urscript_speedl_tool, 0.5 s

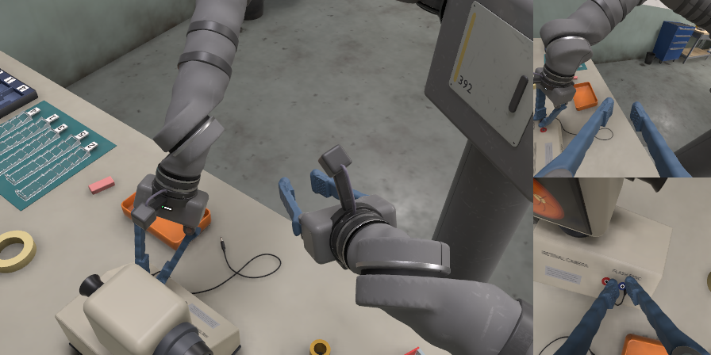R -187 687 458, -30 89 -34, -95 -24 22, 12. L 46 506 478, -31 42 85, 94 0 34, 30. Camera 781, -1 71 70, 100 1 0

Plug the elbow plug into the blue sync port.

speedl(in_tool([-0.011, 0.005, -0.009, 0.01, 0.05, 0.29]), a=5) # right
rq_move(210) # right
speedl(in_tool([0.000, 0.000, 0.000, 0.00, 0.00, 0.00]), a=5) # left
rq_move(193) # left
